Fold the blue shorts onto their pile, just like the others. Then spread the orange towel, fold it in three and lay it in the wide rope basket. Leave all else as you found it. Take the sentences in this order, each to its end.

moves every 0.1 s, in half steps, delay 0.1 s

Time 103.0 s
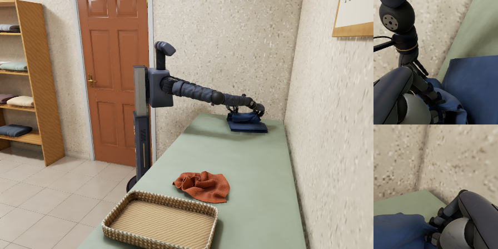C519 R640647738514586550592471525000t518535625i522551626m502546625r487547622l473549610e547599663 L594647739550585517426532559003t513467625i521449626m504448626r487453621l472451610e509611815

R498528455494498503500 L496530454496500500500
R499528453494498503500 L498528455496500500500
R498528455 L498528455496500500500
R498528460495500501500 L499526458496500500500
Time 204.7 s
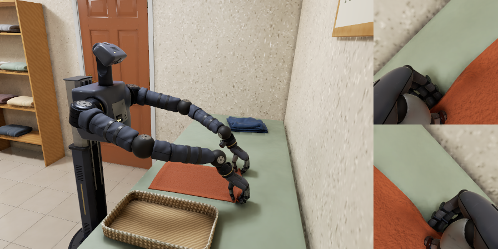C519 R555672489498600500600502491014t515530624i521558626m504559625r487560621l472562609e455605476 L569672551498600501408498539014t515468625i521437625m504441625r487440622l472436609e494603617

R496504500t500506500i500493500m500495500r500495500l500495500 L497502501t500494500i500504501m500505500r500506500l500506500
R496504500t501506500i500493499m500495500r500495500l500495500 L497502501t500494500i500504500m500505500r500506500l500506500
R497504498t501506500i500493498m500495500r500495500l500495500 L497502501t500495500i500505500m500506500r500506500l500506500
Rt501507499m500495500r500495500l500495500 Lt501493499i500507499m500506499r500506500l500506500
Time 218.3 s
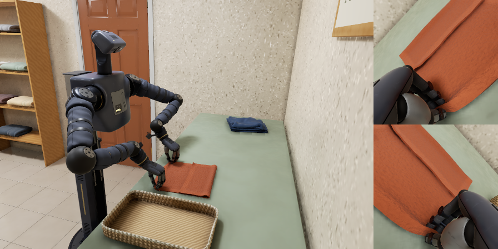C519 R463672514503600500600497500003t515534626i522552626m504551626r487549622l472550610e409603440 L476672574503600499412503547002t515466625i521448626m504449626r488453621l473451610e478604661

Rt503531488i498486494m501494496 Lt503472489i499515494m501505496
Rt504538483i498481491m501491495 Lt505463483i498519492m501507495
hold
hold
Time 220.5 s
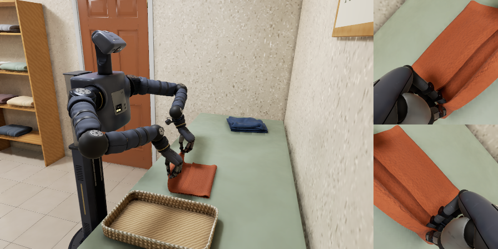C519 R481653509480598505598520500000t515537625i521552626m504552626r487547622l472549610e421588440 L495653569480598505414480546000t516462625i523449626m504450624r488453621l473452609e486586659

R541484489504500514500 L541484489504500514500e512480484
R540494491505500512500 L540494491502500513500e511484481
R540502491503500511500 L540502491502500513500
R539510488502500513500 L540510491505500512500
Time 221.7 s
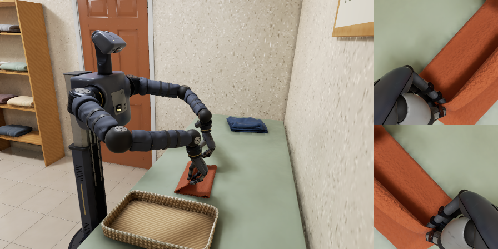C519 R505657504453588512588547503000t515537625i521552626m504552625r487547622l472549610e439589453 L518658563453588511423453544000t516462625i523449626m504450624r488453621l473452609e492587642

R527528493502500508500 L525528493502500508500
R524526495502500508500 L522526494503500506500
R519524495501500505500 L519524495501500505500
R516520496501500505500 L518520497501500505500
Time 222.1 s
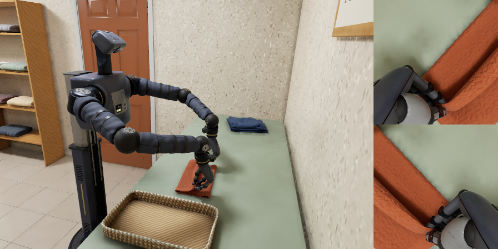C519 R510663502447584514585553504000t515537625i521552626m504552625r487547622l472549610e444593460 L524663562448584513427447543000t516462625i523449626m504450624r488453621l473452609e493590635

R516516496 L515516497
L508510498501500503500
R503502499500500500500
hold
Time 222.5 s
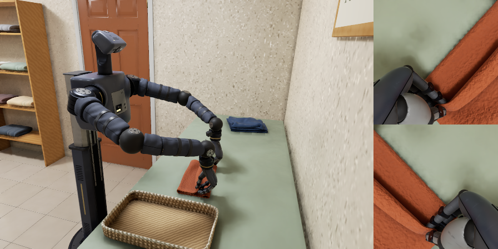C519 R513667501445582514584555504000t515537625i521551626m504552625r487547622l472549610e447595464 L527667561445582514428445543000t516462625i523449626m504450624r488453621l473452609e493593630

hold
hold
hold
hold
Rt504532485i498484493m500493496r500502500l500501500 L503498499t502470486i496516493m500505498r500499501l499498500
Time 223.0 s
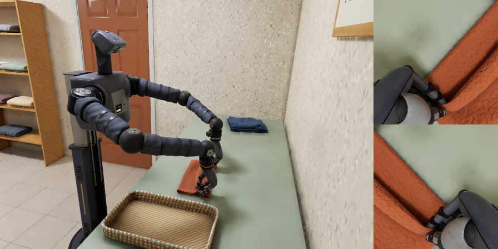C519 R513667501445582514584555504000t515537625i521551626m504552625r487547622l472549610e447595464 L527667561445582514429445543000t516462625i523449626m504450624r488453621l473452609e493593630

R503498499t502515493i499498498m500503499r500507500l498509501 L505496499t500487494i498502498m500494500r499491501l498490501
R505496499t500492498i500514500m500517500r499525502l498523501 L505496499t499510499i498486500m500486501r499481502l498477501
R505496499t500482499i499519500m500521501r500526501l499522500 L504496498t498520500i495477500m501481501r499477501l500479500
R505496499t501478500i499518499m500518500r501516499l502517499 L504496498t500523501i497478499m501484500r501485500l502483499
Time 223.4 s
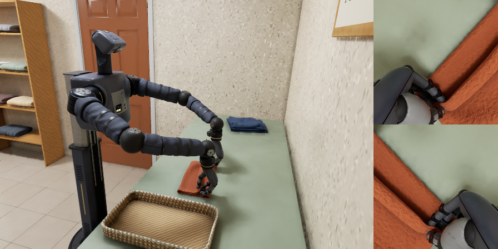C519 R514666501445582514584555504008t515537623i521559626m504561625r487562623l470564611e447594465 L528666561445582514428445543007t515463623i523442626m504441625r487440623l470437611e493593630

R504496500t500485501i500513499m500509500r501507498e507490504 L505496499t500514500i498487499m500487500r501493498l502491499
R505496499t500495500i500505499r500503499l502504499 L504496500t500504500m500493500r501495499
R505496499 L504498500i500500501
R504498500t500501500 L504498498t500499500i501501500m500498500
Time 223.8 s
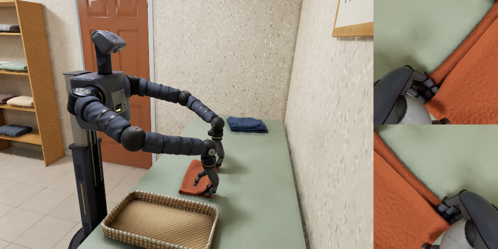C519 R515665501445582514584555504041t515518624i521574625m504574625r487574622l473575609e448593465 L528666561445582514428445543041t515482624i520425625m504426625r488427622l473424610e493592629

R504496500l500501500 L504496498
R504496498 L504496498
R504496498 L505496499m499499501
R505490499 L505490499
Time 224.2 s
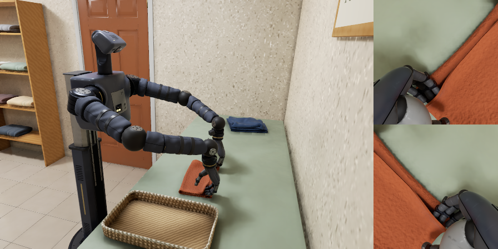C519 R516665501445582514584555504040t515519624i521574625m504575625r487575622l473577609e449593466 L529665560445582514429445543040t515481624i521426625m504425625r488426622l473424610e493592628

R507482500 L507482500
R508476498 L507476500m500501500e505480499
R508472498 L508472498
R508468498 L509470496
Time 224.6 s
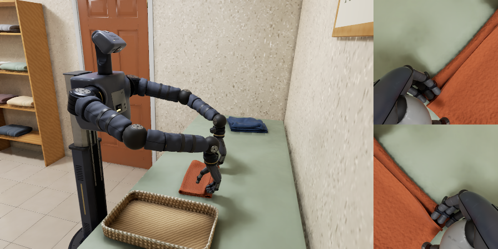C519 R518661500445582514583555504040t515519624i521574625m504575625r487575622l473577609e449591466 L531661560445582514428445543040t515481624i521426625m503425626r488426622l473424610e494590627

R508468498 L509468496
R509470496499500502500 L510468499
R511472497 L510470499
R508474498 L508474498
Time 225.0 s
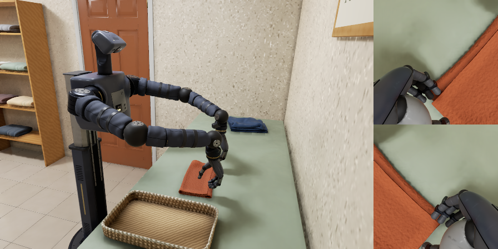C519 R520654500445582514583555504040t515519624i521574625m504575625r487575622l473577609e451588467 L533654559445582514428445543040t515481624i521426625m504426626r488426622l473424610e495587627

R504480500 L505480499
R503488499
hold
L500500500
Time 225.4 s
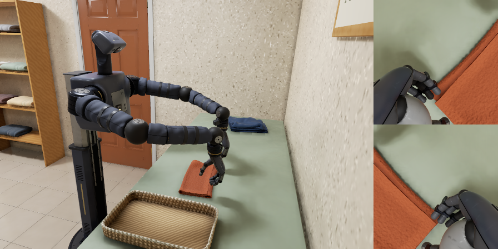C519 R521651499445582514583555504040t515519624i521574625m504575625r487575622l473577609e451587467 L534651559445582514428445543040t515481624i521426625m504426626r488426622l473424610e495585626

hold
R500502500501500498500t500496500i500505500m500504500r500505500l500505500 Lt500504500i500495500m500496499r500495500l500495500
R499508502499498490500 L498506499498498492500t500508500i500491500m500492499r500491500l500493500
R501514503496498484500 L499514497497498482500l500493500
R501518503494498478500l500501500 L499518497495498476500l500495499
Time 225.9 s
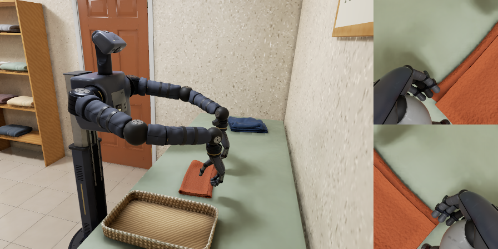C519 R521652500448585513586551505047t515516624i521578625m504578625r487579622l473581609e451587466 L534652559448584513426448543050t515485624i521420625m503420625r488420622l473418610e495585627

R500518504494498478500 L499520497494500478500
R499520502496498479500 L499520497496500479500l500499500
R501520503496496479500e481504480 L499518497496498479500
R501518503494496478500e481500480 L499518497494498478500
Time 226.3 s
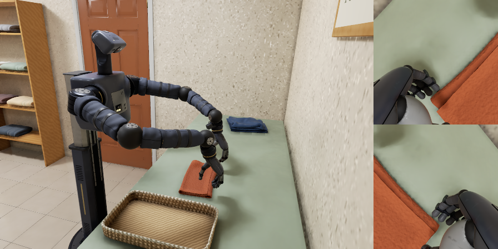C519 R522656500462592509593538504048t515515624i521579625m504578625r487579622l473581609e446589461 L535656558462592510418462544056t515488624i521417625m503418625r488417622l472415609e494586633

R500518504494498478500 L499518497494500478500
R500520504496498479500 L499520497496500479500
R501520503496498479500 L498520496496498479500
R501520503496498479500 L498520496494498478500
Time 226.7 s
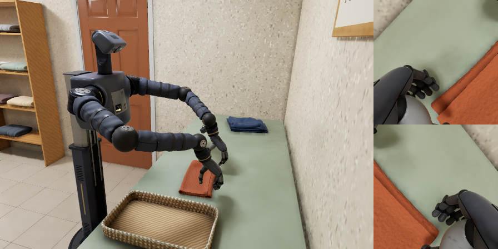C519 R523661501477597504597523505049t515515624i521579625m504578625r487579622l473581609e443590457 L535661557477597506413477544056t515489624i521417625m503418625r488417622l472415609e493587637

R501518503494496478500 L499520497494498478500e497510510
R500518504494496478500 L499518497496498479500
R500520504496498479500 L499518497496500479500
R500524500498498487500 L499524497498500487500
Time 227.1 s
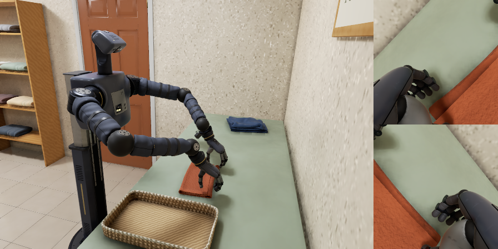C519 R524665501493600500600507507049t515515624i521579625m504578625r487579622l473581609e439593455 L536665556493600502410493544056t515489624i521417625m503418625r488417622l473415609e492590639

R498526499 L498526499
R500524500 L500524500
R500522500 L500520500
R500514500 L500514500
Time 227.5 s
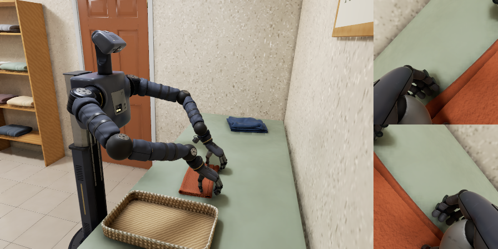C519 R524670501496600500600504508049t515515624i521579625m504578625r487579622l473581609e437596455 L536670556497600502410496544056t515489624i521417625m503418625r488417622l473415609e491593639

R500510500 L500512500
R500510500
R500510500
hold
hold
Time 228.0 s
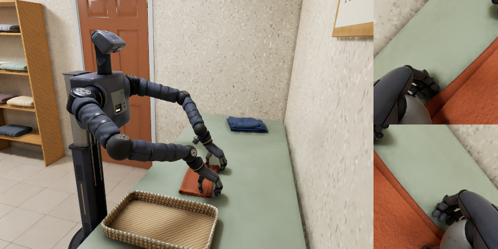C519 R524671501496600500600504508049t514515624i521579625m504578625r487579622l473581609e438597456 L536671556497600502410496544057t514489624i521417625m503418625r488417622l473415609e491594638

R501510498498502511500 L502508501503500506500t501500501
R503508499498500520500e525482517 L503506499507500516500t502500501
R503508499498500515500t501499501e520486514 L503506499506500513500
hold
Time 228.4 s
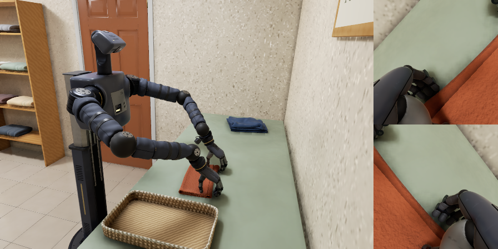C519 R524671501488599499599512507049t514515624i521579625m504578625r487579622l473581609e441596458 L536671556490599505411489543056t514489625i521417625m503418625r488417622l473415609e492593636

Ri500500501
Rt502500500
Rt501504500i500496500m500496500r500496500l500497500 Lt501497500i500505501m501504501r500504500l500503500
R496506500t500505500i500495500m500495500r500495500l500496500 L499504502t500496500r500505500l500504500
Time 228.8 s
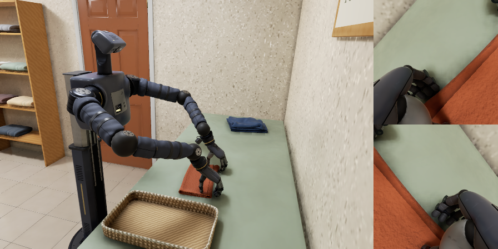C519 R524671501487599499599513507048t515515625i521579626m504578625r487579622l473581609e442595458 L536671556489599506411488543056t515488625i521417625m504418625r488417622l473415609e492593635

R493506500i500495500m500495500r500495500l500496500 L496504502i500505500m500505500r500505500
R494504499t500505500i500495500m500495500r500495500l500496500 L494504503i500505500m500505500r500505500l500504500
R494504499t501505500i500495500m500495500r500495500l500496500 L494504503t500496500i500506500m500505500r500505500l500504500
R494506499t501505500i500495500m500495500r500495500l500496500 L495504504t500496500m500505500r500505500
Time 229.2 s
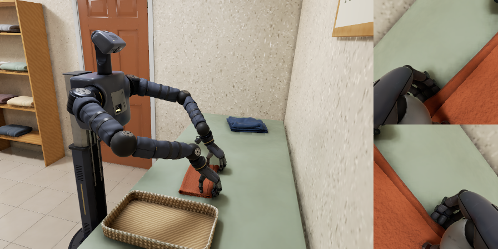C519 R523671501487599499599513507038t514519625i521573625m504572625r487573622l473576609e441595458 L535671556489599506411488543046t514485625i521424626m504424625r488423622l473420610e492593636

R494506499t501505500i500495500m500495500r500495500l500496500 L495504504t501496500i500506500m500505500r500505500l500504500
R494504499t500505500i500494500m500495500r500495500l500495500 L494504503t500495500i500506500m500505500r500505500
R492506498t500506500i500494500m500495500r500495500l500495500 L494504503t500495500i500506500m500505500r500505500l500504500
R492506498t500506500i500494500m500495500r500495500l500495500 L495504504t500495500i500506500m500505500r500506500l500504500
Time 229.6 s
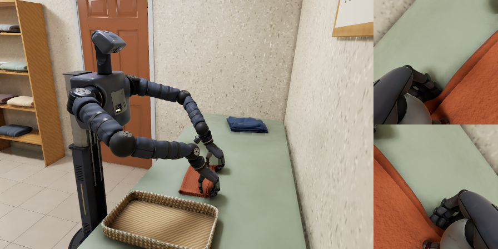C519 R522671501487599499599513507028t515523625i521567626m504566625r487567622l473571609e440595457 L534671557489599506411488543035t514480625i521431626m504430625r488430622l472425610e492593637

R492506498t500506500i500493500m500495500r500495500l500495500 L495504504t501495500i500507500m500505500r500506500l500504500
R494506499t500506500i500493500m500494500r500495500l500495500 L495504504t501494500i500507500m500505500r500506500l500504500
R494506499t500506500i500493500m500494500r500495500l500495500 L495506504t501494500i500508500m500505500r500506500l500505500e501494503
R492506498t500507499i500492499m500494499r500495500l500494500 L495506504t501494500i499508499m500505500r500506500l500505500
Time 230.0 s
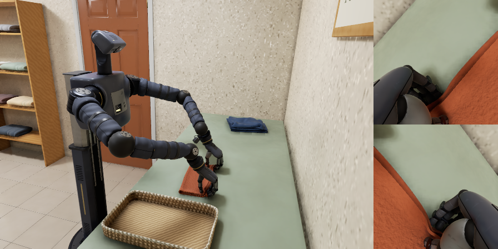C519 R521671501487599499599513507017t514528625i521561626m504560626r487561622l472564609e439595456 L533671557489599505411488543025t514476625i522437626m504436626r488437622l472430610e492593638

R492508498t501508499i500491499m500494499r500495500l500495500 L494504503t500493500i499509499m500506500r500506500l500505500
R492508498t501508499i500491498m500494499r500495500l500494500 L493506505t500492500i499510499m500506500r500506500l500506500
R493508496t501503500i500496499m500494500r500495500l500494500 L494506506t501491499i500509499m500506500r500506499l500506500
R493508496t501502499m500494499r500494500l500494500 L493508508t501496499i500505498m500506499r500506499l500506500
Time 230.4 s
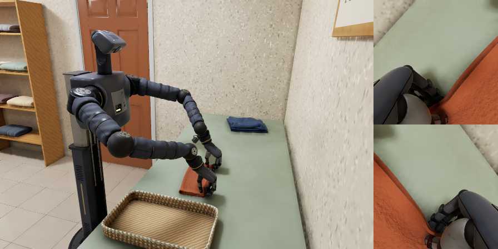C519 R519671501487599499599513507010t514531625i521556627m504555626r487554622l472558609e439595455 L532671558490599505411488544017t515473626i521442627m504441626r488443622l472437610e492592638

R493508496m500493499r500494500l500494500 L493508508m500507499r500506500l500506500
R493508496m500493499r500495500l500494500 L492508507m500507500r500505500l500506500
Rt501509498i499494498m500497498 Lm500506500r500505500l500506500
Rt502522494i499488496m500495497 L495508504i500501500m500506499l501506500
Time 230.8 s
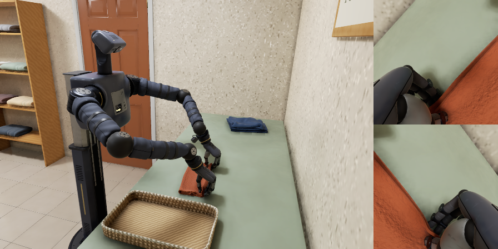C519 R519671501488599499599513507009t515529625i521556626m504551627r487548622l472550610e438595455 L531671558489599505411488544010t516471625i521445626m504448626r487450622l472444610e492592639

Rt503532488i499482493m501492495 L497508505t500490498i500504499m500503498l501506499
Rt504534486i499481492m501491495 Lt501478493i499511496m501505496r500502500
Rt504533486m501489495 Lt503467487i498516493m501508495
Lt503466486i498517493m501510495l500501500
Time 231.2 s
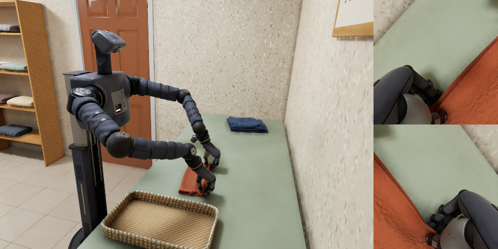C519 R519671501487599499599513507003t514535624i519554626m505553626r487547622l472549610e438595455 L530671558489599505411488544006t516469624i521447625m504449626r487452622l473451609e492592640

Ri503481492m500489494
Rt505532485m500488494
Ri502480492 Lt503468486i503517493m500511495
hold
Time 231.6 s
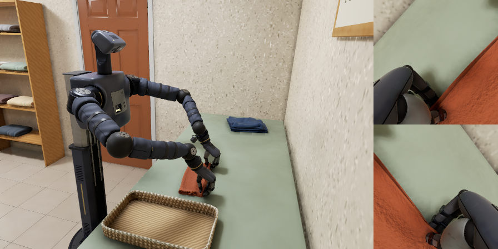C519 R519671501487599499599513507003t515535624i520554626m504553626r487547622l472549610e438595455 L530671558489599505411488544004t515467624i517448625m505449626r487452622l473451609e492592640

Rt504533485 Lt503467486i502518493
Rm501488494 Lm502511494
R497504498500500500500 L501502503t502466485m503511495
R497494498501500498500 L499494502500500500500t501465485i497518492m503512495
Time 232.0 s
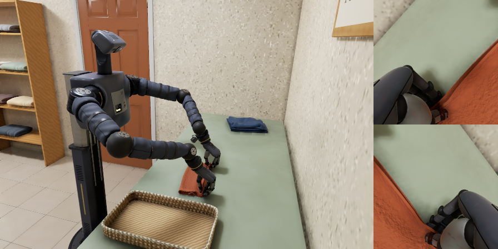C519 R519671501488599499599513507003t515535625i522553626m503552626r487547622l472549610e438595455 L530671559489599505411488543003t518467625i523448626m502450626r487453622l473451609e491592640

R497484498502500497500i497480491 L496484502499500497500
R497474498500500496500m502488494 L496474502499500495500
R496468500499500495500 L495466501497500494500i497519491
R493462500500500493500t504534485 L494462503497500494500
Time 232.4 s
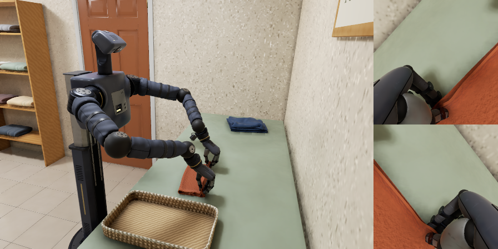C519 R518667501490600499599510507003t515535625i520553626m504551626r487547622l472549610e437594453 L530667559492600504410491544003t519467625i522448626m507451626r487453622l473451609e491591642

R489462503501500494500 L493462505497500494500i497520491
R487460502501500494500m500488494 L489462503497500494500
R486462501500500493500 L486462504499500495500
R485464503500500493500e486482485 L486464504498500496500e500480516
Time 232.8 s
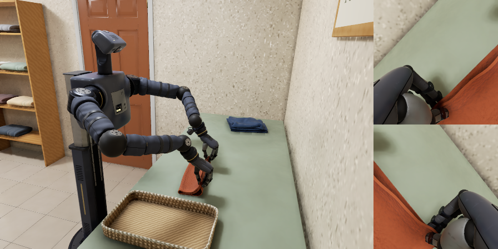C519 R516658501495600500600505507003t515535625i520553626m505552627r487547622l472549610e433591450 L528659559497600502410496544003t519467625i523448626m507451627r487453622l473451609e491588646

R486468504501500494500 L488468505498500496500
R487474502500500496500 L490474506498500496500
R490482501 L492482502
hold
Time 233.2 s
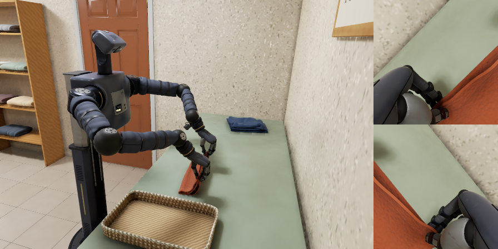C519 R513652502500600500600500507003t515535625i520553626m505552627r487547622l472549610e430588446 L526652560500600500410500544003t519467625i523448626m507451627r487453622l473451609e490585649

L500498500500500500500
hold
hold
R499500502501500498500 L499500502
